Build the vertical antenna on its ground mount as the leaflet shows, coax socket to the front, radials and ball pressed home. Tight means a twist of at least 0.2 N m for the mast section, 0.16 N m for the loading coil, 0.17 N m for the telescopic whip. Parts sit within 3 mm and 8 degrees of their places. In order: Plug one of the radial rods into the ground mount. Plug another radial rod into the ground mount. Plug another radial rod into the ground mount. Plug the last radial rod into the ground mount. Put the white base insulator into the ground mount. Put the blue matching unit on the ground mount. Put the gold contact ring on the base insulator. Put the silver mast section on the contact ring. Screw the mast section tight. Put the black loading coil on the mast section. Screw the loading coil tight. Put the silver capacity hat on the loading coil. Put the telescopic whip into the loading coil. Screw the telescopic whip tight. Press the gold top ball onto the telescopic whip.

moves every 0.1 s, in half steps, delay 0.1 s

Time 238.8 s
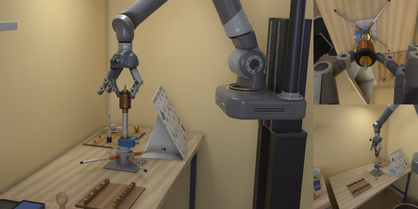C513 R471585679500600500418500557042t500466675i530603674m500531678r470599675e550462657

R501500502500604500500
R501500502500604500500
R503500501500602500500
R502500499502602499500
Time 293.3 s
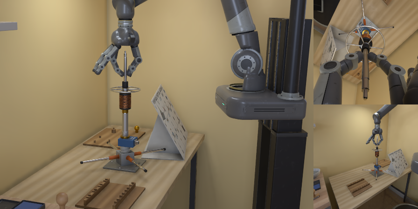C513 R471563678500600500402500478007t500483676i530616664m500514678r470615664e562458669

R501498502500596500500i500492505r500492505
R501500502500596500500i500492505r500493504
R501500502500598500500i500492505r500494504
R503498501500598500500i500492504r500494504
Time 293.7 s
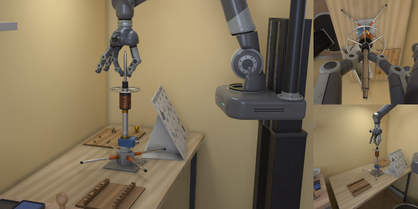C513 R471563678500600500414500551007t500483676i530606671m500514678r470605670e562458668

R503498501501596502500r500494503e504498503
R503498501501596502500i500496502r500493504
R504498503500598500500i500496502r500494503
R503500501500598500500
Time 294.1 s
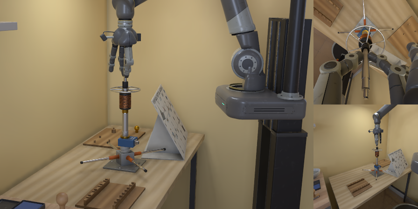C513 R471563678500600500482500598007t500483676i530598675m500514678r470597675e562457667

R504498500500598500500
R504498500498596501500
R504500498500596500500
R504498498500598500500
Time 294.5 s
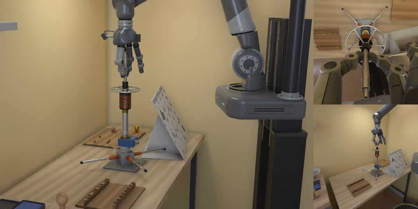C513 R471563679500600500554500584007t500483676i530595676m500514678r470595676e562457666

R504498498500598500500
R504498498500596500500
R503498496500596500500
R503498496500598500500
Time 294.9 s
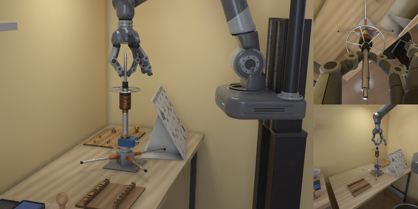C513 R471563679500600500594500533007t500483676i530595676m500514678r470595676e562457665

R503498496500578500500
R503498496500538500500
hold
hold
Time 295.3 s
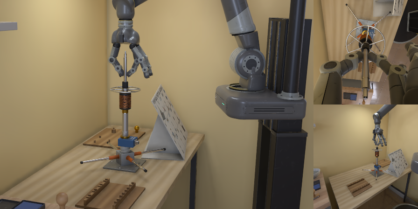C513 R471563679500600500598500478007t500483676i530595676m500514678r470595676e562457664

R501498497500500500500t500508497m500488495
R501498497500494500500t500503499m500495498
R501498497500458500500t500499500m500501500
R501498497500422500500t500498500m500502500
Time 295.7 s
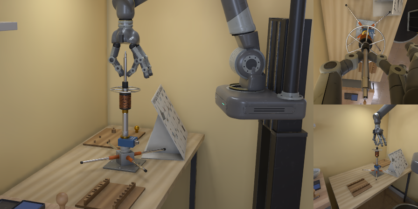C513 R471563679500600500599500484009t500482676i530595676m500514678r470595676e562457664

R502500499500406500500t500497500m500503500
R502500499500402500500t500497500m500503500
R501500502500402500500
R498500501499402498500i500502499m500502500r500502499
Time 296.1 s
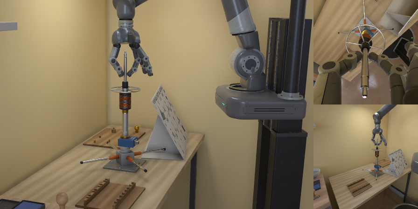C513 R471563678500600500585500553015t500479676i530595676m500517678r470595676e562457665

R498500501499402498500i500515492r500515492
R500500500500402500500i500522487r500520489
R500500500500402500500i500522486r500522486
R500498500500402500500t500501500i500514490r500516489
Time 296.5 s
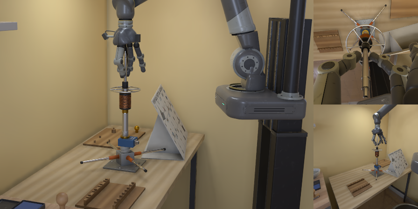C513 R471563679500600500534500594017t500478676i530607670m500519678r470606670e562457666

R498500501500404500500i500509492r500511491
R500500500499404498500i500506495
R500500500499404498500r500503497
R500500500500402500500r500502498
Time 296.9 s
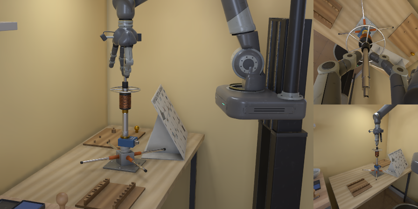C513 R471563678500600500459500591016t500479676i530622659m500519678r470623659e562457667

R500500500500402500500
R500500500500404500500
R499500498500404500500
R499500498499402498500
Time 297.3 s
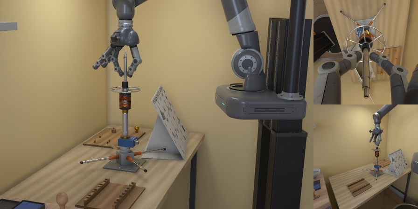C513 R471563678500600500408500539016t500479676i530624657m500519678r470624657e562457668

R500498500499402498500
R500500500500402500500
R500500500500404500500
R502500499500404500500
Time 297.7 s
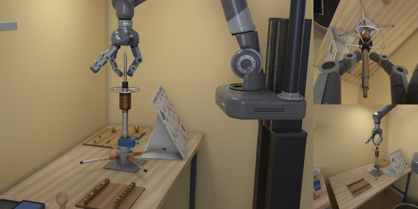C513 R471563678500600500411500455016t500479676i530624657m500519678r470624657e562457670

R500500500500404500500t500504500m500497500
R500500500500402500500t500506500m500494500
R500500500500406500500t500506500
R500500500500464500500t500501499m500494499
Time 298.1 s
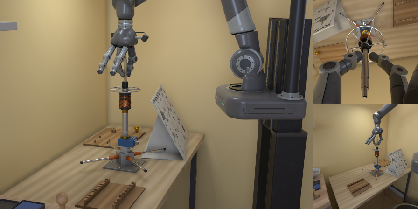C513 R471563678500600500465500406011t500482677i530624657m500516679r470624657e562457671

R499500498500544500500t500503498m500497498
R499500498500588500500t500507497i500498501m500491496r500497503
R500500500500598500500t500511496i500494505m500487494r500493506e499502503
R500500500500596500500t500512495i500492506m500486494r500493506
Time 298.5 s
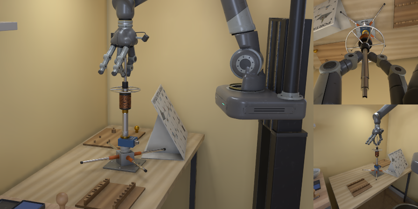C513 R471563678500600500436500423009t500482676i530623659m500514678r470624658e562458671

R500500500500596500500i500492506r500492506
R500498500500598500500t500511496i500492506r500492506
R500498500500598500500i500492505r500492506
R500500500500596500500t500510496i500492505m500485494r500492505
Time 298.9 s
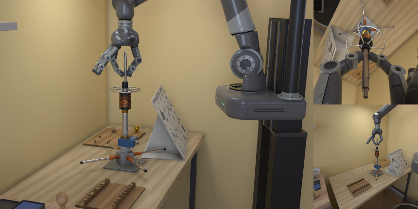C513 R471563678500600500402500478007t500483676i530615665m500514678r470615664e562458670

R500500500500596500500i500492505r500492505
R501498502500598500500i500492505r500492505
R501498502500598500500i500492505r500492505
R503500501501596502500i500492504r500492505
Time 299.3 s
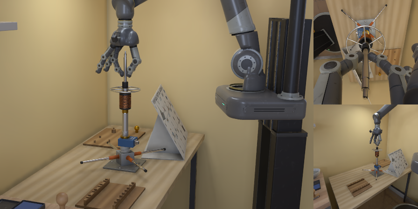C513 R471563678500600500414501551007t500483676i530605671m500514678r470606671e562458669

R503500501501596502500i500492504r500494503
R503498501500598500500
R503500501500598500500
R503500501500596500500i500498501r500498501
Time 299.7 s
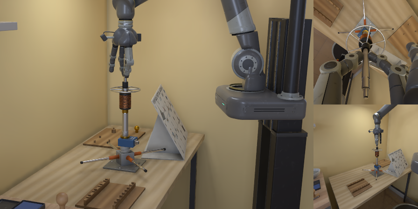C513 R471563678500600500473500596007t500483676i530596675m500514678r470598675e562457667

R502498499500596500500
R502500499500598500500
R504500498500598500500
R504498498500596500500
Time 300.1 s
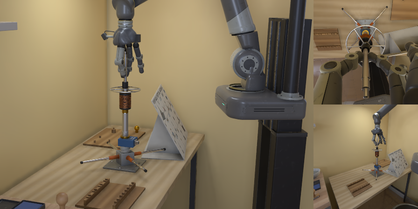C513 R471563679500600500555500584007t500483676i530595676m500514678r470596676e562457665

R502500499500596500500
R504500498500596500500
R504498498500596500500
R502498499500598500500
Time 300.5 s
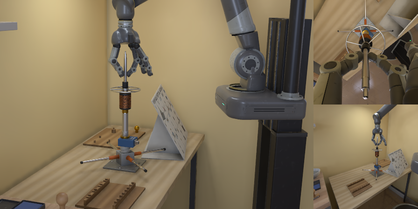C513 R471563679500600500594500533007t500483676i530595676m500514678r470596676e562458665

R501500497501580502500
R501498497501538502500
R502498499500508500500
hold
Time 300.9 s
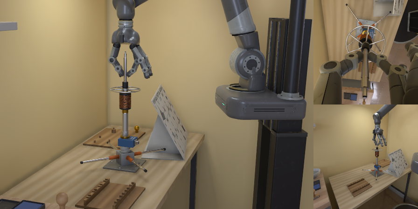C513 R471563678500600501598500479007t500483676i530595676m500513678r470596676e562457663

hold
R502498499500500500500t500506498m500492497
R502498499500494500500t500501500m500499500
R502498499500460500500t500499500m500501500
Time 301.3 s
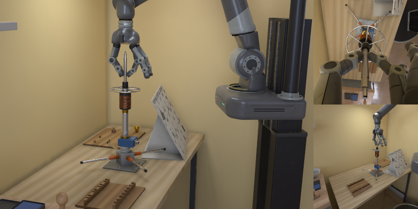C513 R471563678500600500598500480008t500482676i530595676m500514678r470596676e562457663

R502500499500422500500t500497500m500503500
R500500500500406500500t500497499m500504499
R500500500500404500500m500503500
R500500500500402500500m500502500
